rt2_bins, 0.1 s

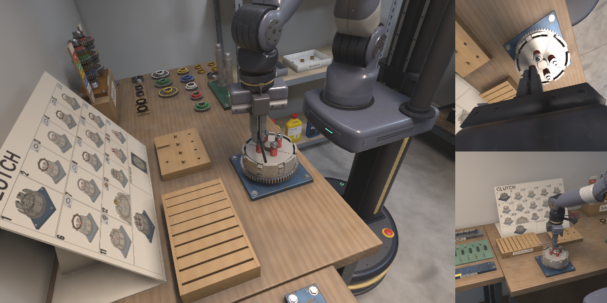R 444 181 994, 1 0 -100, -97 23 0, 4. Base. Camera 635 631 1344, -20 -75 -63, -95 31 -8

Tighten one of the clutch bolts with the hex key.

0 128 128 128 127 128 103 254 128 128 128
